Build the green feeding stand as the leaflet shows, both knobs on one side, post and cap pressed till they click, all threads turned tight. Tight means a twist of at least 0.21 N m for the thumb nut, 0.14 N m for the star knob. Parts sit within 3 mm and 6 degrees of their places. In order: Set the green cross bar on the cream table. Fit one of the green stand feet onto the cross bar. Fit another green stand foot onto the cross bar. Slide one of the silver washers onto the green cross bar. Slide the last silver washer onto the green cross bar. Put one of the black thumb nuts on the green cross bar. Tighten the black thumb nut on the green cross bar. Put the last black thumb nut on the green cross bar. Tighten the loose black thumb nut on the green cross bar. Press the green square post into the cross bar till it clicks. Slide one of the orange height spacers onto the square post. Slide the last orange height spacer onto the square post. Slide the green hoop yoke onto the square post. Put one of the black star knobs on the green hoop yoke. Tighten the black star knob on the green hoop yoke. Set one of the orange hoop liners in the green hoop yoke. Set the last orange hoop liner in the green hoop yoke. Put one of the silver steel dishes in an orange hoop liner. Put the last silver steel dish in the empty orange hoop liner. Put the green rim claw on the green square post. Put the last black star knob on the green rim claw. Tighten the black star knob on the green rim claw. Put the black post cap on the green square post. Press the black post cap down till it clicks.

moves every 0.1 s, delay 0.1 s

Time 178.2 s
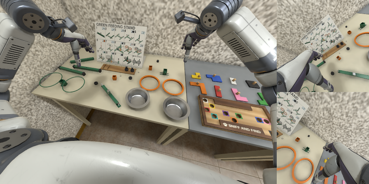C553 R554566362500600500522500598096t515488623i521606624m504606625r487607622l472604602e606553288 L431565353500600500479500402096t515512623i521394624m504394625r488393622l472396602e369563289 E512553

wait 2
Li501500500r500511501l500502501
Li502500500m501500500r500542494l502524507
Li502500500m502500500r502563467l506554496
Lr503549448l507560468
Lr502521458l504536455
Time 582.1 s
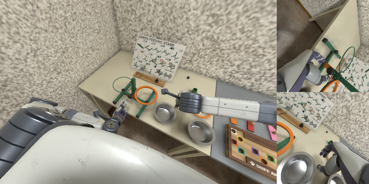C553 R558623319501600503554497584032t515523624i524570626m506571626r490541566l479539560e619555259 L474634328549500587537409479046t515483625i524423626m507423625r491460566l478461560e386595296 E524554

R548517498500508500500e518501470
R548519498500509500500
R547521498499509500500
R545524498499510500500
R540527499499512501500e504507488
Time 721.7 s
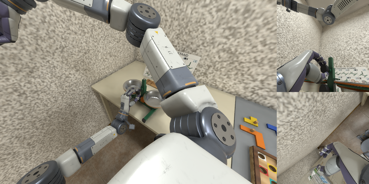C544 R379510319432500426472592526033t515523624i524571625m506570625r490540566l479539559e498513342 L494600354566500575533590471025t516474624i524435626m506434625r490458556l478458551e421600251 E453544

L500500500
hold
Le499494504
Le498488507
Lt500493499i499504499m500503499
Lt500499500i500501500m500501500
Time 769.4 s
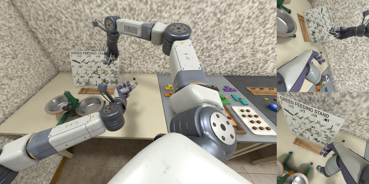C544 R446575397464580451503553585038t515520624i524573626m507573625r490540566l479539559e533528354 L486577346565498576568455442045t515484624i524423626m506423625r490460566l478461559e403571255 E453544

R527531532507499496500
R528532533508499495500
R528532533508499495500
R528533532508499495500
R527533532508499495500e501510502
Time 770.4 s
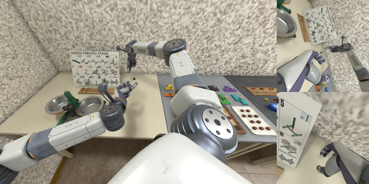C544 R477612433485596477506524597038t515520624i524573626m507573625r490540566l479539559e535543357 L486577346565498576568455442045t515484624i524423626m506423625r490460566l478461559e403571255 E453544

R521534524513497492500
R517531519514498491500
R509523512512498493500e500512500
R504515505509498495500e503511501
R501507501505499497500e503506500
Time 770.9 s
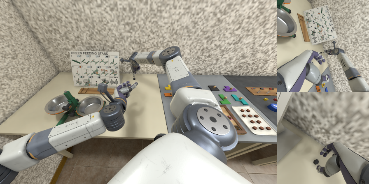C544 R485626443499600498503502600038t515520624i524573626m507573625r490540566l479539559e535551357 L486577346565498576568455442045t515484624i524423626m506423625r490460566l478461559e403571255 E453544

R500502500
hold
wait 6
R500500501
R500500502
R500500501
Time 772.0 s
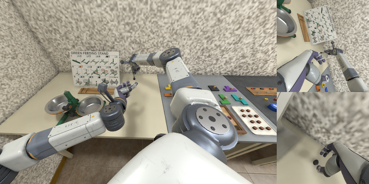C544 R485627443500600500503500600038t515520624i524573626m507573625r490540566l479539559e535551358 L486577346565498576568455442045t515484624i524423626m506423625r490460566l478461559e403571255 E453544

hold
hold
R500508500500501500500
R499516499
R499518499
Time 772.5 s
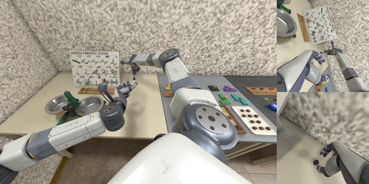C544 R485630443500600500504500600038t515520624i524573626m507573625r490540566l479539559e533553358 L486577346565498576568455442045t515484624i524423626m506423625r490460566l478461559e403571255 E453544

R499516500501500500500
R500513500
R500510500
R500507499
hold
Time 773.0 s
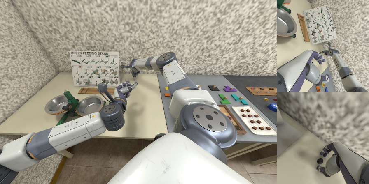C544 R485637443500600500504500600038t515520624i524573626m507573625r490540566l479539559e532556357 L486577346565498576568455442045t515484624i524423626m506423625r490460566l478461559e403571255 E453544

R500500500
Rt500505500i500494500m500495500
hold
Rt500505500i500494500m500495500
Rt500504500i500494500m500495500
Rt500504500i500494500m500495500
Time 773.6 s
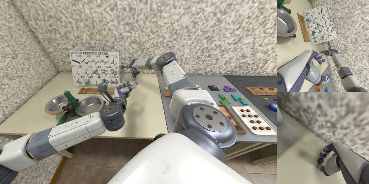C544 R485637443500600500504500600027t515526624i524566626m507568625r490540566l479539559e532556357 L486577346565498576568455442045t515484624i524423626m506423625r490460566l478461559e403571255 E453544

Rt500504500i499494500m500495500
Rt500504500i499494500m500495500
Rt500504500i500494500m500495500
Rt500499500i500499499m500495500
Rt500503499i500497499m500499499
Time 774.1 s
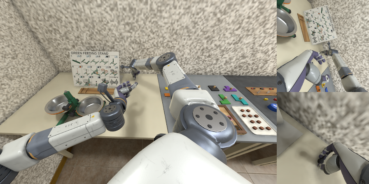C544 R485637443500600500504500600016t515529625i524558626m507560626r490540566l479539559e532556358 L486577346565498576568455442045t515484624i524423626m506423625r490460566l478461559e403571255 E453544

Rt501510497i499495498m500498498r500500499l500500499
Rt501514496i499494498m499497498r500500497l501500497
Rt501512497
R500499500m500496498r500500497l501501497
R500497500i499494498m500495498r500500497
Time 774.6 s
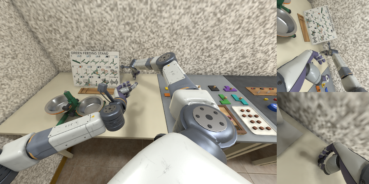C544 R485637443500600500504500600014t514531624i524558625m506560625r490540563l479539557e532556357 L486577346565498576568455442045t515484624i524423626m506423625r490460566l478461559e403571255 E453544

R500490500l500500498
R500482500t502511497r500500497l500500498
R500478500
R500479500i498493498r500501497l500501498
R501488500e502491501
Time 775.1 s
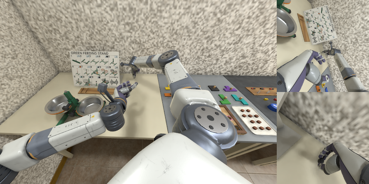C544 R485629443500600501504499600014t515530624i524558625m506560625r490540559l479540554e535552358 L486577346565498576568455441045t515484624i524423626m506423625r490460566l478461559e403571255 E453544

R500496500
Rr500501499l500501498
hold
Rt502512497r500501499
Rr499501499
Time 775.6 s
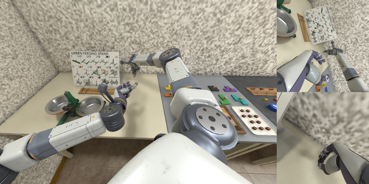C544 R485627443500600500504500600014t515530624i524558626m506560625r490542557l478542551e535551357 L486577346565498576568455442045t515484624i524423626m506423625r490460566l478461559e403572255 E453544

R499498499t502513497m500495498r499501499
R495492494i498492497
R489484487500501500500
R480476476t502513496m500494498r500501500
R474473467t502514496
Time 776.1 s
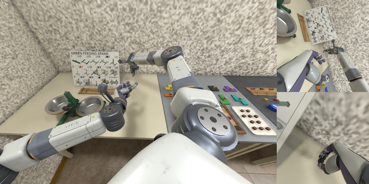C544 R480621437500600501504499600014t515530624i524558626m506560625r490543556l478542551e537547357 L486577346565498576568455441045t515484624i524423626m506423625r490460566l478461559e403572255 E453544

R470473463e501482499
R469475463499501500500e495483499
R469477464e492485499
R470478464
R470479464
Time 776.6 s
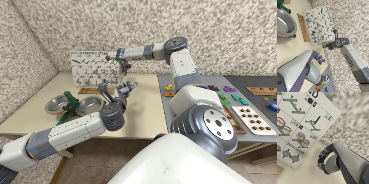C544 R464607417500600500506500600013t515531624i524558626m506560625r490543556l478542551e536538356 L486577346565498576568455441045t515484624i524423626m506423625r490460566l478461559e403571255 E453544

R469479463
R469479463e482486498
R468479461e479484497
R468479461499501500500e477485496
R468480461e475488496
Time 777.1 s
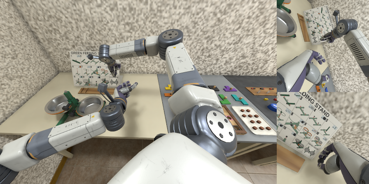C544 R446595396500600500506500600013t515531624i524558626m506560625r490543556l478542551e526531355 L486577346565498576568455442045t515484624i524423626m506423625r490460566l478461559e403571255 E453544

R467480461e472487494
R467481461e471485492
R467481460
R467481460
R467482460500501500500
